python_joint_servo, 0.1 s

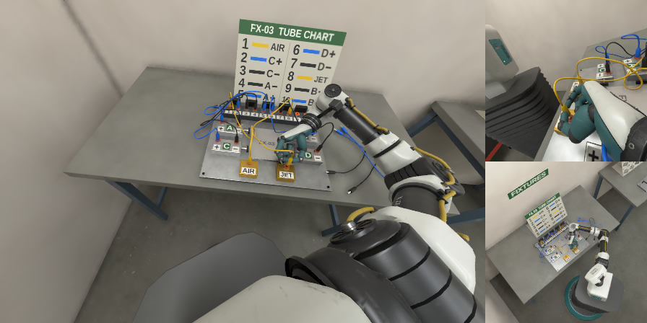R joints 13 70 99 140 -102 -19, 306 -320 67, -74 45 -50, 49 87 5, 2, tips 19 34 107, 19 57 108, 6 45 63, -10 43 56, -22 42 51. Torso joints 208. Base. Head -27 48. Camera 141 -41 487, 46 -30 -84, -45 -89 7
arm.servo_j([0.234, 1.230, 1.727, 2.445, -1.774, -0.330])
arm.gripper.move(0.002)
arm.move_thumb(0.019, 0.034, 0.107)
arm.move_index(0.019, 0.057, 0.108)
arm.move_middle(0.006, 0.045, 0.063)
arm.move_ring(-0.010, 0.043, 0.056)
arm.move_little(-0.022, 0.042, 0.051)
torso.move(0.208)
base.move(0.000, 0.000, 0.000)
head.move(-0.469, 0.838)

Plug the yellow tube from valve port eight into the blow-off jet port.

arm.servo_j([0.235, 1.219, 1.720, 2.438, -1.783, -0.328])
arm.gripper.move(0.000)
arm.move_thumb(0.020, 0.041, 0.104)
arm.move_index(0.020, 0.050, 0.104)
arm.move_ring(-0.010, 0.044, 0.055)
arm.move_little(-0.021, 0.041, 0.052)
